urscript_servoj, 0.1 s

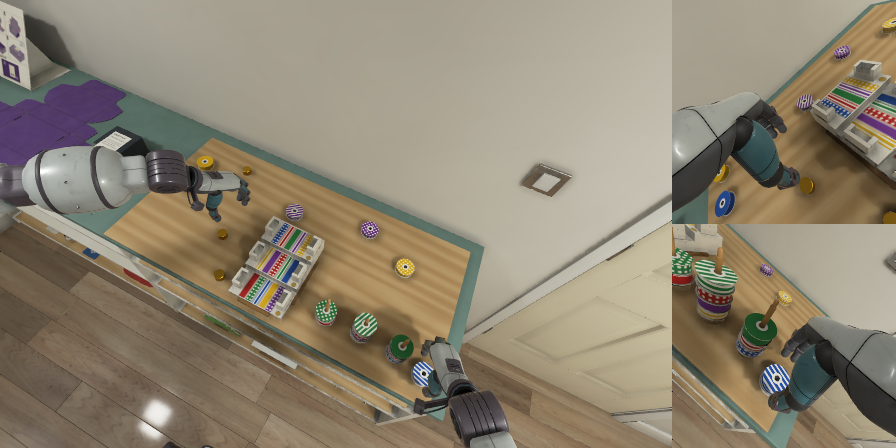R joints 22 87 -26 118 59 -37 28, 565 -457 65, 1 0 -100, 97 24 0, 73, tips 21 11 154, 30 104 155, 5 105 155. L joints 87 61 -77 112 55 -59 41, 713 243 142, 0 0 -100, -96 28 0, 73, tips 22 -11 153, 30 -104 155, 5 -105 155. Torso joints 510. Base. Camera 280 -222 944, 55 16 -82, 42 -90 10
servoj([0.3844, 1.5245, -0.4470, 2.0610, 1.0292, -0.6467, 0.4861]) # right
rq_move(98) # right
set_thumb([0.021, 0.011, 0.154]) # right
set_index([0.030, 0.104, 0.155]) # right
set_middle([0.005, 0.105, 0.155]) # right
servoj([1.5267, 1.0585, -1.3377, 1.9506, 0.9667, -1.0254, 0.7085]) # left
rq_move(98) # left
set_thumb([0.022, -0.011, 0.153]) # left
set_index([0.030, -0.104, 0.155]) # left
set_middle([0.005, -0.105, 0.155]) # left
set_torso([0.510])
set_base([0.000, 0.000, 0.0000])

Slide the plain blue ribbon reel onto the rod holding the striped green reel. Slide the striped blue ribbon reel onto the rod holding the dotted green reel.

servoj([0.3838, 1.5218, -0.4482, 2.0601, 1.0277, -0.6492, 0.4852]) # right
servoj([1.5113, 1.1030, -1.3376, 1.8821, 0.9827, -0.9791, 0.6830]) # left
set_base([0.000, 0.000, -0.0001])
